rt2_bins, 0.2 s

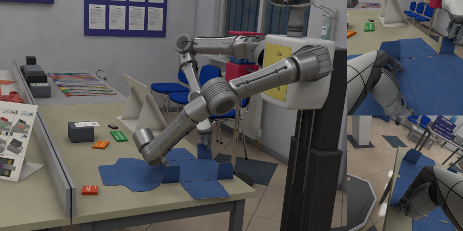R 334 -150 53, -14 3 -99, 15 99 0, 0, tips 16 37 134, 19 50 134, 7 47 69, -11 45 61. L 550 -27 17, -59 -1 -81, -6 100 3, 72, tips 9 10 132, 17 -108 135, 7 -47 80, -11 -43 71. Base. Camera 984 1581 667, -26 -93 -25, -97 25 5

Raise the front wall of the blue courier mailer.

0 132 128 131 129 132 128 255 128 128 128 128 128 128 128 128 128 128 129 128 128 128 128 128 128 128 116 128 128 128 128 128 128 128 128 128 128 128 128 128 128 128
